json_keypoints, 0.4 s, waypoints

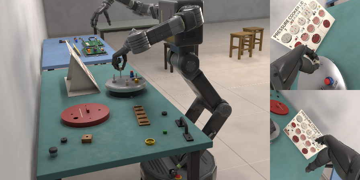R 394 -347 358, 0 0 -100, 94 34 0, 96, tips 15 -12 123, 21 106 124, 4 106 125, -13 107 122, -28 104 102. L 346 -71 127, 0 0 -100, -88 48 0, 9, tips 15 -34 124, 24 -57 125, 6 -59 125, -10 -42 56, -22 -42 51. Base. Camera 699 1640 609, -23 -91 -34, -96 26 -5
{"right": {"points": [393.7, -346.8, 478.0, 339.3, -366.5, 357.9, 448.3, -326.9, 358.0], "thumb": [15.0, -12.1, 123.0], "index": [21.1, 105.7, 124.2], "middle": [4.0, 106.4, 125.3], "ring": [-12.5, 106.8, 121.6], "little": [-28.2, 104.4, 102.2]}, "left": {"points": [346.6, -70.6, 247.1, 333.8, -63.7, 127.1, 358.9, -77.3, 127.0], "thumb": [15.2, -34.1, 123.9], "index": [24.1, -56.7, 125.3], "middle": [5.7, -58.6, 125.0], "ring": [-9.9, -42.4, 56.1], "little": [-21.8, -42.0, 50.8]}, "base": [0.0, 0.0, 0.000]}

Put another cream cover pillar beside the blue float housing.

{"right": {"points": [393.4, -346.5, 478.1, 339.1, -366.3, 358.0, 448.1, -326.6, 358.2], "thumb": [14.9, -12.0, 123.1], "index": [21.1, 105.6, 124.2], "middle": [3.9, 106.3, 125.3], "ring": [-12.6, 106.7, 121.6], "little": [-28.2, 104.3, 102.2]}, "left": {"points": [345.4, -70.3, 235.8, 336.4, -65.4, 115.8, 353.9, -75.0, 115.7], "thumb": [16.9, -44.5, 120.7], "index": [22.5, -50.6, 123.6], "middle": [5.6, -54.4, 123.0], "ring": [-10.4, -41.8, 56.8], "little": [-21.3, -41.6, 51.0]}, "base": [-0.1, 0.0, 0.000]}
